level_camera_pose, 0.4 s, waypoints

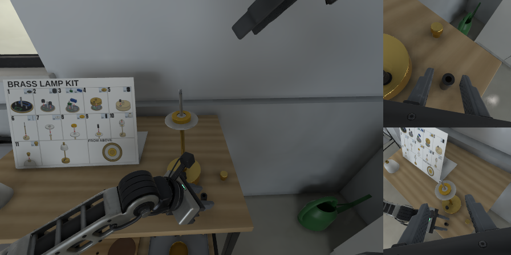R 89 19 284, -57 71 42, 59 0 81, 56. L 31 410 242, 60 71 38, 53 0 -85, 42. Base. Head -24 36. Camera 1249, 0 59 81, 100 0 0
R522505321443571542559500581056 L508602311560571538553500415042 B500500500 E500500

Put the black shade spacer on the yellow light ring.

R522505321443571541558500581056 L508602311560571538554500416008
